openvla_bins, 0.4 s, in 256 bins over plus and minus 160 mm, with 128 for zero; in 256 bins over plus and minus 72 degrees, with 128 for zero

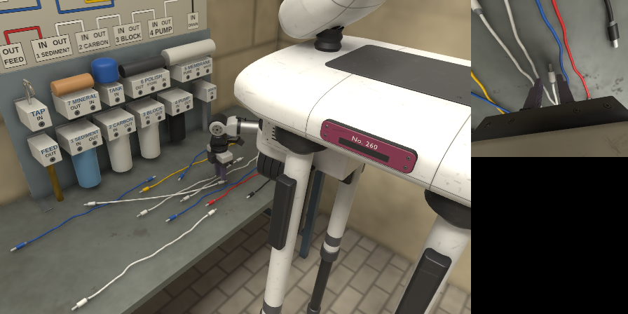R -58 69 1368, 1 82 57, 57 47 -68, 28. Base. Camera 855, 3 -83 -55

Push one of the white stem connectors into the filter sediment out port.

58 107 115 135 129 116 66 128 128 128
